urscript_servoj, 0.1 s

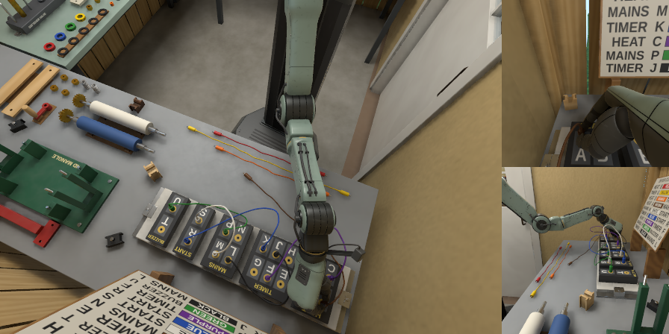R joints -32 36 70 -1 -59 53, 727 451 90, 4 57 -82, 99 -14 -5, 0, tips 19 43 148, 22 68 150, 8 54 76, -14 52 68. Torso joints 606. Base. Camera 789 249 852, -36 -19 -91, -50 86 2
servoj([-0.5586, 0.6284, 1.2231, -0.0170, -1.0367, 0.9195])
rq_move(255)
set_thumb([0.019, 0.043, 0.148])
set_index([0.022, 0.068, 0.150])
set_middle([0.008, 0.054, 0.076])
set_ring([-0.014, 0.052, 0.068])
set_torso([0.606])
set_base([0.000, 0.000, 0.0000])

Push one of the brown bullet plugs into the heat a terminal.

servoj([-0.5602, 0.6272, 1.1861, -0.0208, -1.0107, 0.9206])
set_thumb([0.024, 0.083, 0.129])
set_index([0.030, 0.027, 0.127])
set_base([0.000, 0.000, 0.0003])
